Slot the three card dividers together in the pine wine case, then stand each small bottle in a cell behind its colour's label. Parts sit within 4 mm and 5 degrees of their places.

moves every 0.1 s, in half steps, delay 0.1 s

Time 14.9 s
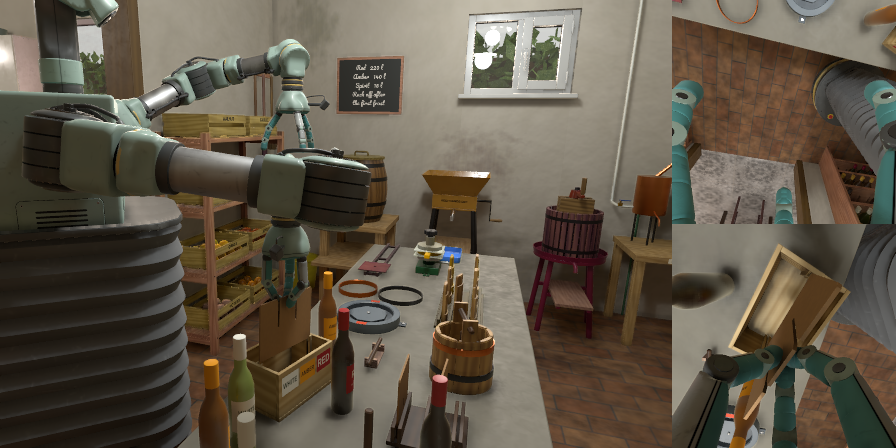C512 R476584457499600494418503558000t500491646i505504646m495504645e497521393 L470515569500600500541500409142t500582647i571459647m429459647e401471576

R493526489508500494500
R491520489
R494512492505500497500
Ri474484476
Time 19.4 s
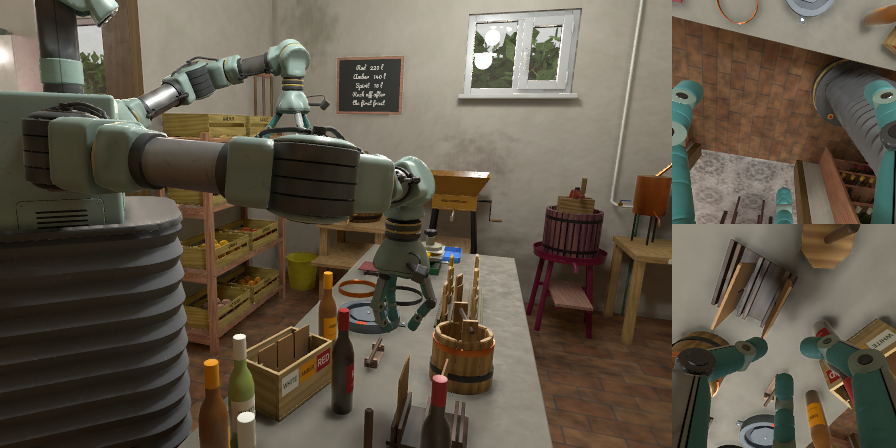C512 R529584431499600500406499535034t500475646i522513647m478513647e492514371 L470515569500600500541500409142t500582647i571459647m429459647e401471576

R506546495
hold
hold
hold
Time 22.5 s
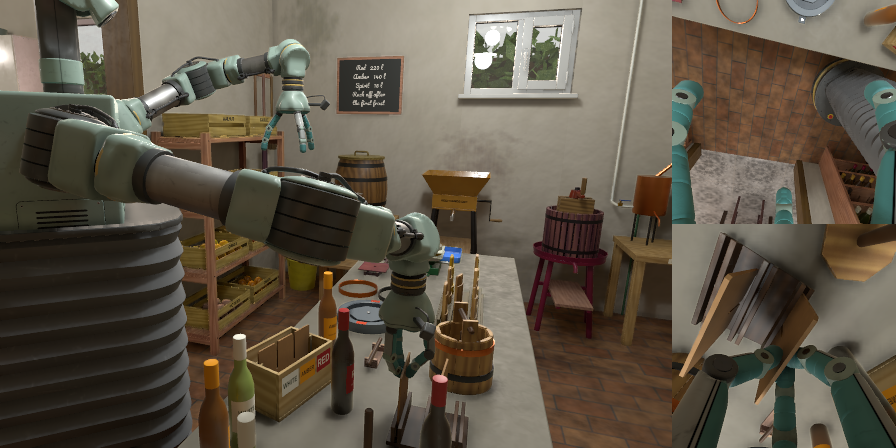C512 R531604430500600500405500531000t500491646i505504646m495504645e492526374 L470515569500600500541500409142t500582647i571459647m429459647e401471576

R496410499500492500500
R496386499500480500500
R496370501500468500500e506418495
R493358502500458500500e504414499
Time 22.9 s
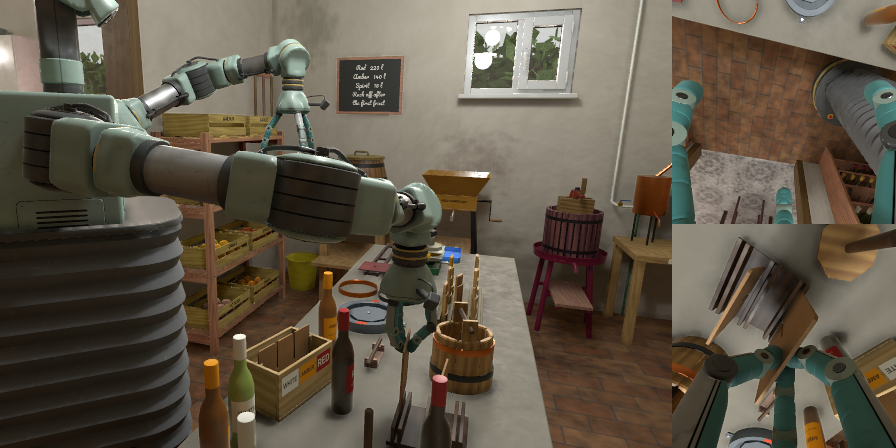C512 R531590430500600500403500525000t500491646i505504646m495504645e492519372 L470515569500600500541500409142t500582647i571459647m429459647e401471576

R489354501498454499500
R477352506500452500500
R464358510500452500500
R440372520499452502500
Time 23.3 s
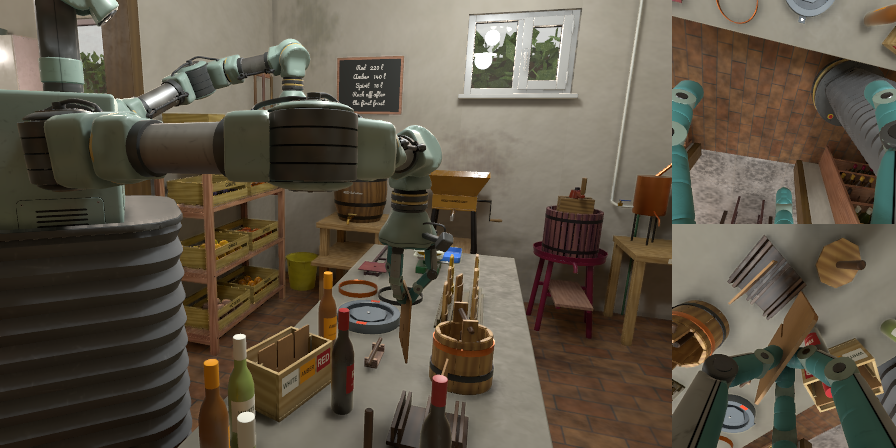C512 R529567430501600500400501500000t500491646i505504646m495504645e492505370 L470515569500600500541500409142t500582647i571459647m429459647e401470576

R416388529499452502500
R393414537499452502500
R377440543500452500500
R367468546500452500500
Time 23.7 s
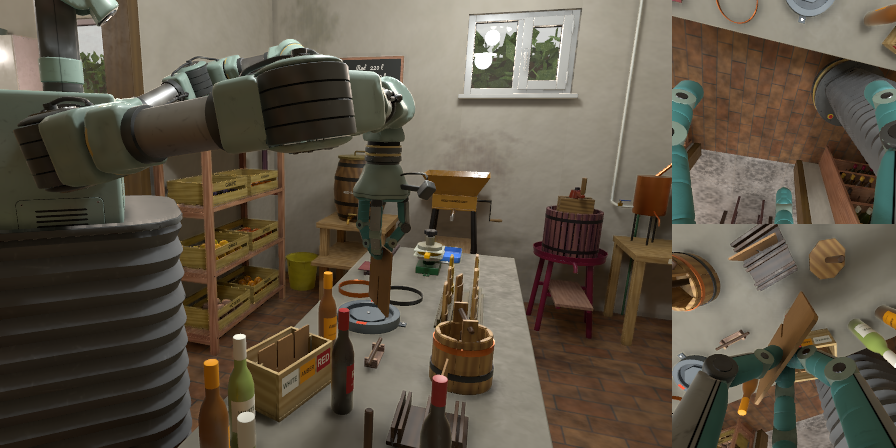C512 R516550435500600500403500474000t500491646i505504646m495504645e490494369 L470515569500600500541500409142t500582647i571459647m429459647e401470576

R363490547500452500500
R361510546499452502500
R363526547499452502500i474484477
R370546545499452502500
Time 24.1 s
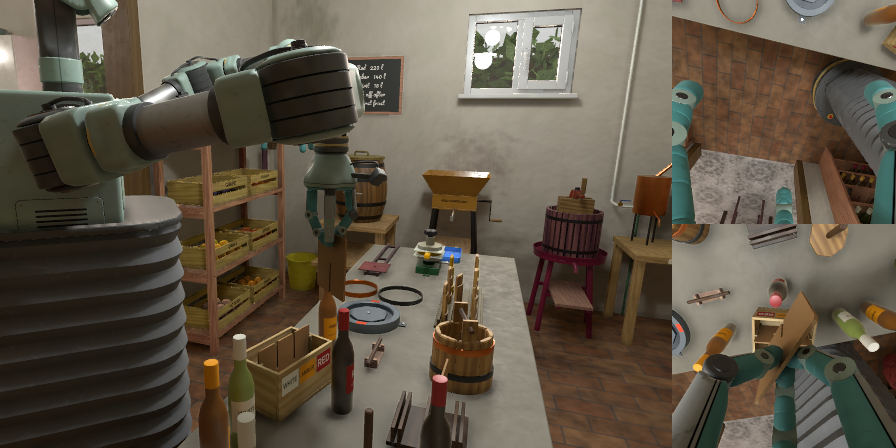C512 R495549442500600500414500449000t500491646i505504646m495504645e490492371 L470515569500600500541500409142t500582647i571459647m429459647e401470576

R379564541500452500500
R400586533500454500500
R424598525501456502500m527483476
R450592514501464502500
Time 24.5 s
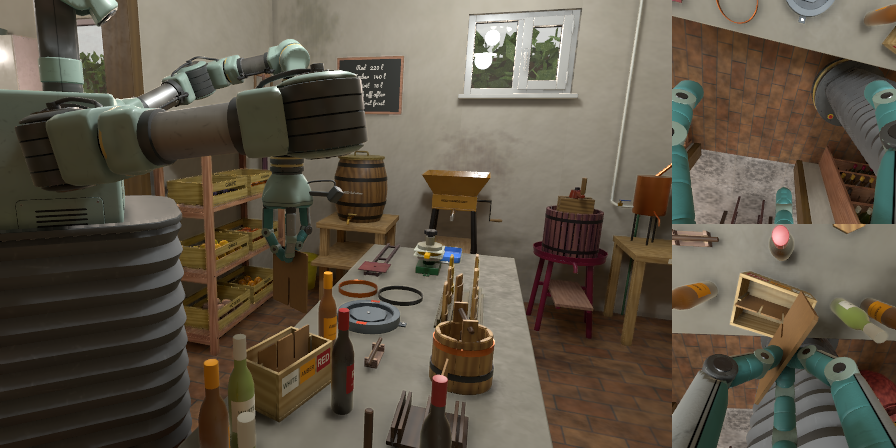C512 R477560449501600500430500429000t500491646i505504646m495504645e494496380 L470515569500600500541500409142t500582647i571459647m429459647e401470576

R471574506502472501500
R487546500502482501500
hold
R496508499
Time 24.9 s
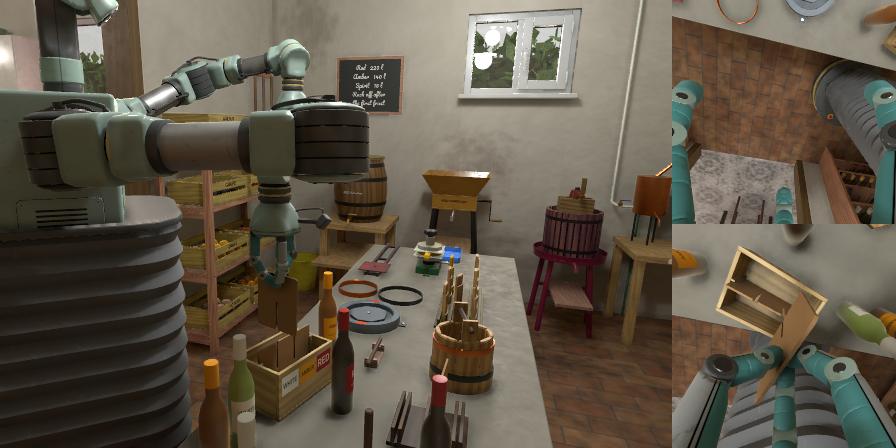C512 R472571450500600500442500419000t500491646i505504646m495504645e496504384 L470515569500600500541500409142t500582647i571459647m429459647e401470576

hold
hold
hold
R499504498501502496500
R497510497
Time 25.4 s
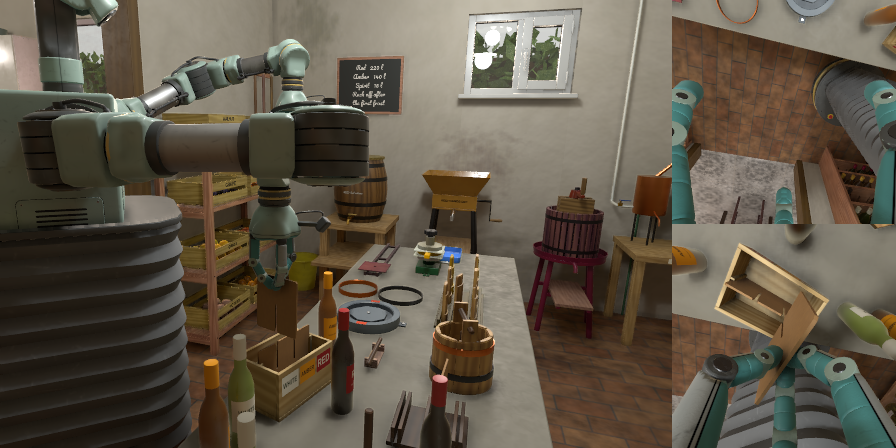C512 R472572450500600500442500418000t500491646i505504646m495504645e496505384 L470515569500600500541500409142t500582647i571459647m429459647e401470576

R497518497501502496500
R497520497
R497522497501500498500i475484478m527483477
R497522497
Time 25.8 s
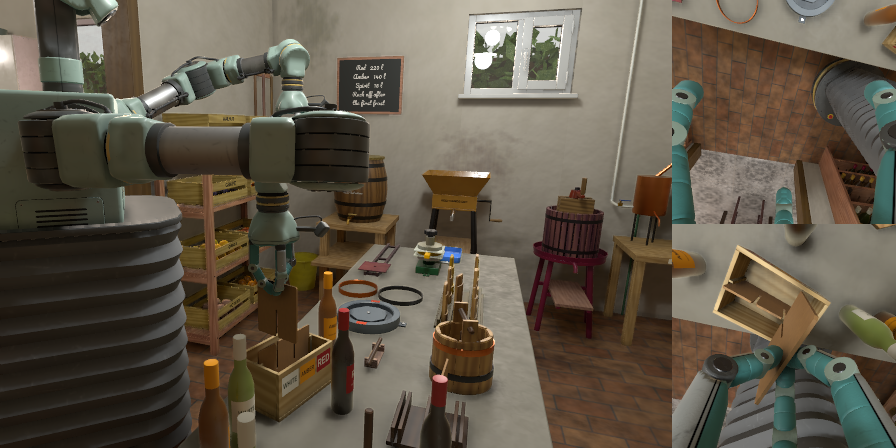C512 R472575450502600501441502419000t500491646i505504646m495504645e496507384 L470515569500600500541500409142t500582647i571459647m429459647e401470576

R497524497
R498526499
R498530499e502514501
R498534499
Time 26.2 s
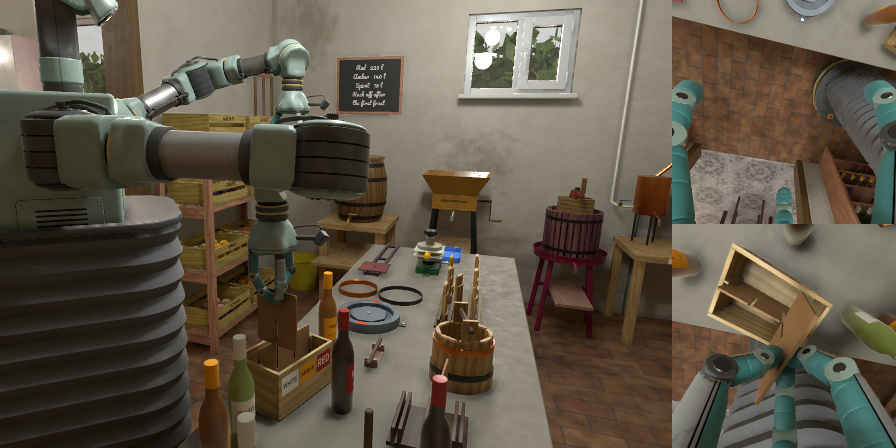C512 R472579450502600501441502419000t500491646i505504646m495504645e496510384 L470515569500600500541500409142t500582647i571459647m429459647e401470576

R499540498i473484476
R499544498t500524484
R499534498
R499522498
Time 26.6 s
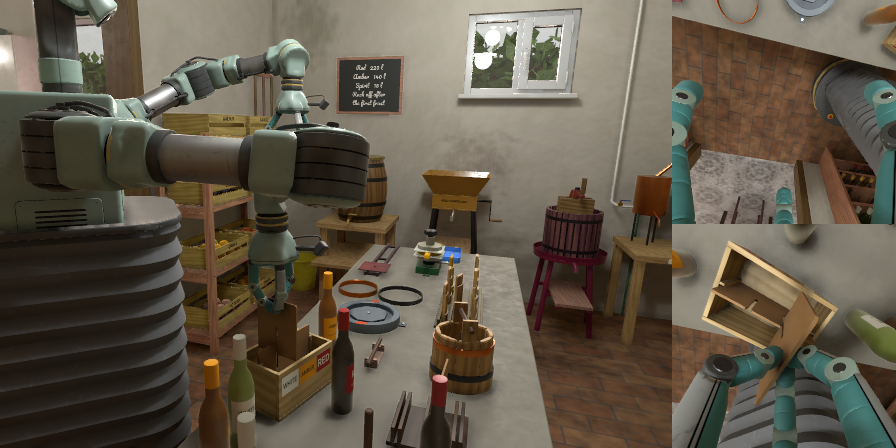C512 R472585450502600501442502419000t500491646i505504646m495504645e496512385 L470515569500600500541500409142t500582647i571459647m429459647e401471576

hold
hold
hold
hold
R499516498
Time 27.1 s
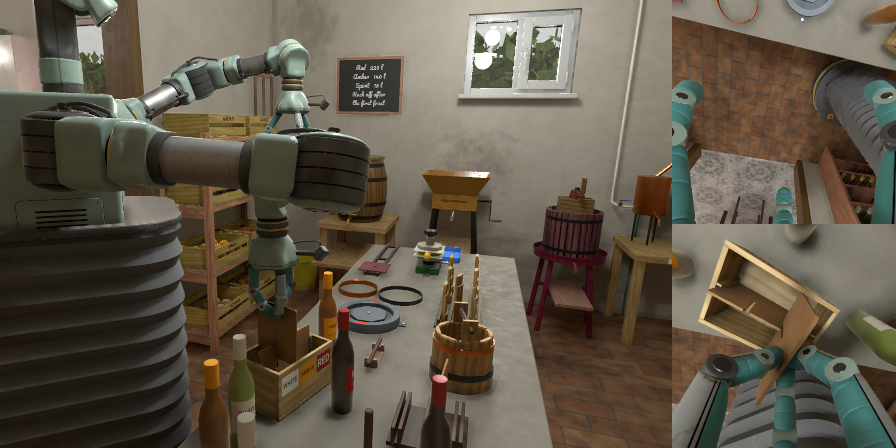C512 R472586450502600501442502419000t500491646i505504646m495504645e496514385 L470515569500600500541500409142t500582647i571459647m429459647e401471576

R498528499
R496540499
R496546499501500498500
R496548499
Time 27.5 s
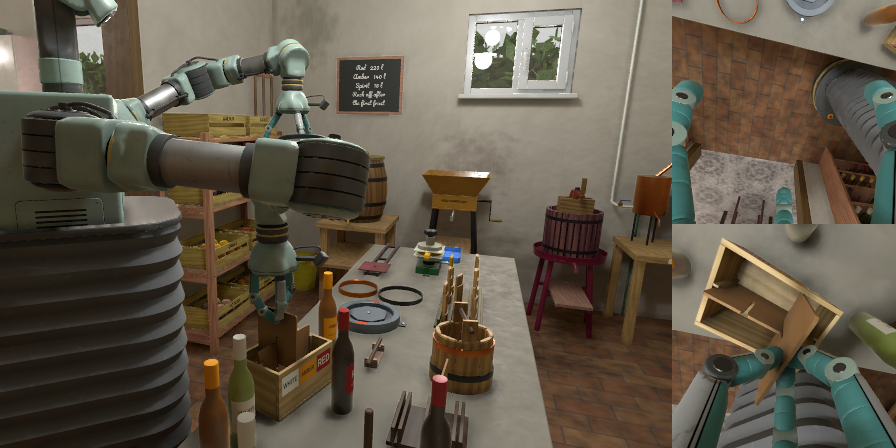C512 R472590450502600501442502419000t500491646i505504646m495504645e496515385 L470515569500600500541500409142t500582647i571459647m429459647e401471576

R496548499
R496546499
R498542499t500518489i479487484m521487484
R499532498t500506497i492495496m508495496
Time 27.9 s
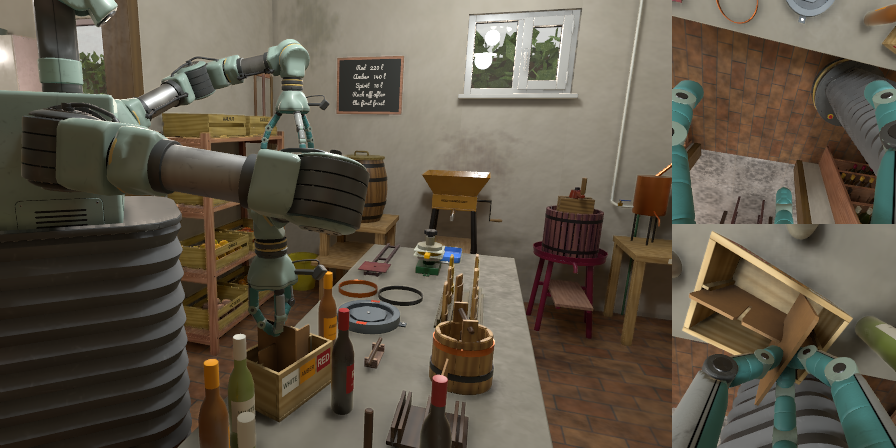C512 R472596450503600501442503419000t500491646i505504646m495504645e496520386 L470515569500600500541500409142t500582647i571459647m429459647e401471576

Rt500499500i501500500m499500500
Rt500498500i502501500m498501500
Rt500497499i502501499m498501499
Rt500497500i503502500m497502500
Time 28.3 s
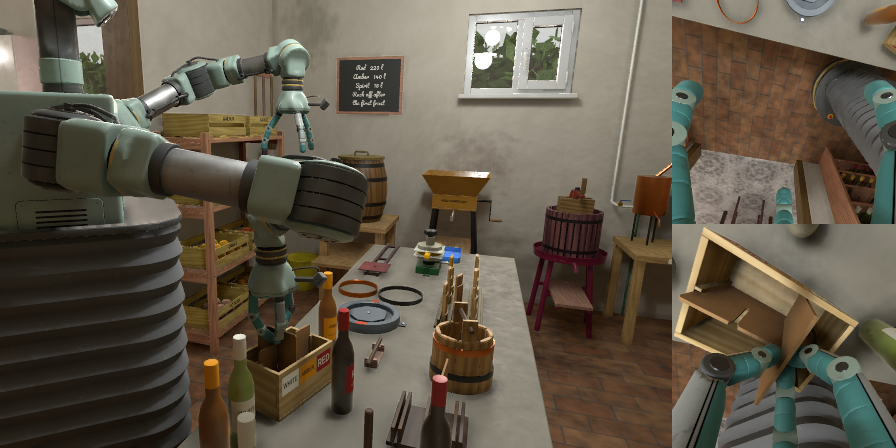C512 R472599450503600501442503419004t500489646i507506646m493506646e495522386 L470515569500600500541500409142t500582647i571459647m429459647e401471576

Rt500490500i509504500m491504500
Ri510505501m491504501
Rt500493501
Rt500496501i504502501
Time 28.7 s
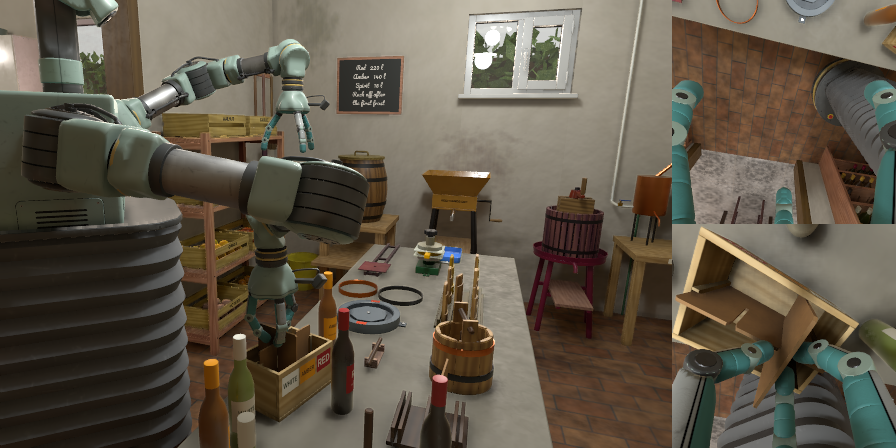C512 R472600450503600501442503419021t500480646i515509646m485509646e495523386 L470515569500600500541500409142t500582647i571459647m429459647e401471576

Ri501500500
Rm499500500
R501500498
hold
Rt500500501
hold
Rt500500501
hold
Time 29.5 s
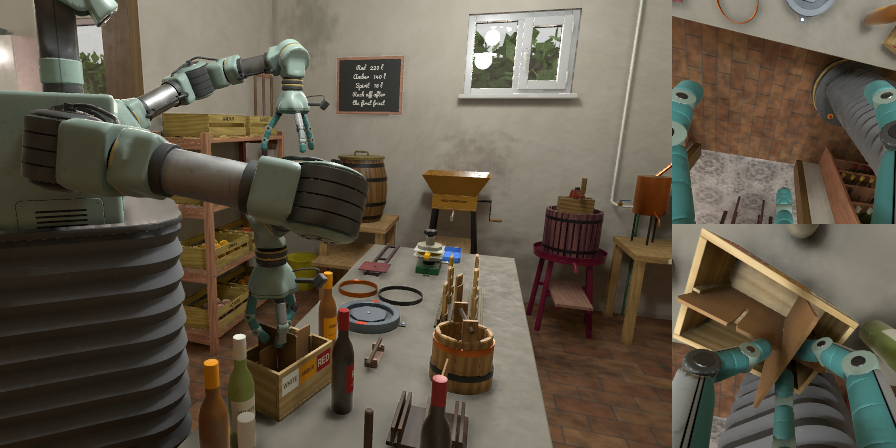C512 R472600450503600502442503419024t500479647i517510646m483510646e495523386 L470515569500600500541500409142t500582647i571459647m429459647e401471576

hold
R497476497497498503500
R497454497496496505500
R498444499t500501500
R499452502499498504500
R507470511
